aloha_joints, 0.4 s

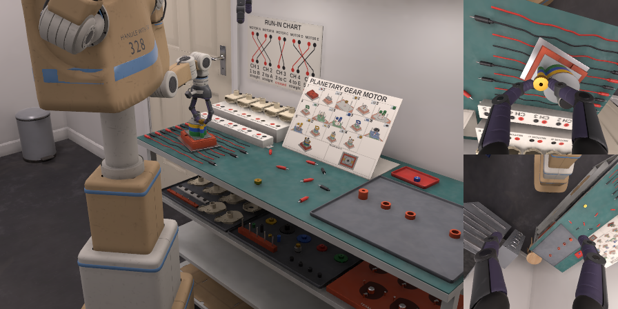R joints 154 -8 -141 68 -74 79 55, 385 -140 638, 0 0 -100, 0 100 0, 126, tips 0 -74 146, 0 74 147. L joints 4 0 78 99 -21 -100 -82, 128 564 118, 0 1 -100, -90 43 1, 20, tips 0 19 145, 0 -18 146. Torso joints 711. Base. Camera 529 -1328 809, -14 91 -40, 99 14 -1
[0.064, 0.000, 1.353, 1.735, -0.373, -1.751, -1.428, 0.16, 0.000, 0.019, 0.145, 0.000, -0.018, 0.146, 2.682, -0.138, -2.464, 1.181, -1.291, 1.379, 0.954, 1.00, 0.000, -0.074, 0.146, 0.000, 0.074, 0.147, 0.711, 0.000, 0.000, 0.000]

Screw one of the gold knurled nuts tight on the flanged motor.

[0.043, 0.001, 1.309, 1.739, -0.265, -1.752, -1.214, 0.21, 0.000, 0.022, 0.146, 0.000, -0.021, 0.146, 2.682, -0.138, -2.464, 1.181, -1.291, 1.379, 0.954, 1.00, 0.000, -0.074, 0.146, 0.000, 0.074, 0.147, 0.711, 0.000, 0.000, 0.000]
